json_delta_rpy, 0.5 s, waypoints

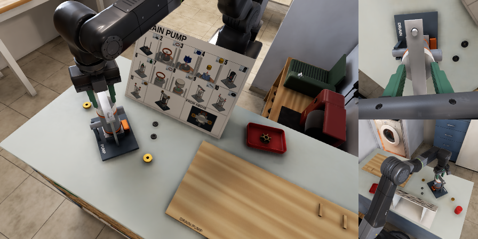R 698 -193 185, 0 0 -100, -81 58 0, 40. Base. Camera 962 153 646, -55 -22 -80, -48 88 9

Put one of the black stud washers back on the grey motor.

{"arm": {"position": {"x": -34.0, "y": 29.4, "z": 26.8}}}
